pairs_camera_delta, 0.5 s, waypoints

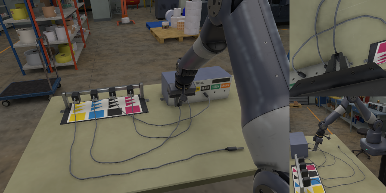R 156 32 868, -2 65 76, -99 12 -12, 12. Base. Camera 545, -5 -85 -52

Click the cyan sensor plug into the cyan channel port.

position x=-2 y=-6 z=+9 rotation rx=-1.0 ry=+0.4 rz=-0.5 grip=-12 | base forward=+0 left=+0 turn_left=+0.0
